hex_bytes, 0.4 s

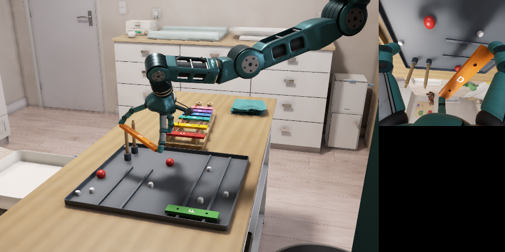R -124 462 1136, -32 95 3, -58 -17 -79, 148, tips 0 -93 145, 86 50 143, -86 50 142. Base. Camera 1366, 0 35 93, 100 0 0

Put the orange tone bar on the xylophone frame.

56974B7E769075CE40000800800800800800800800800800800800800
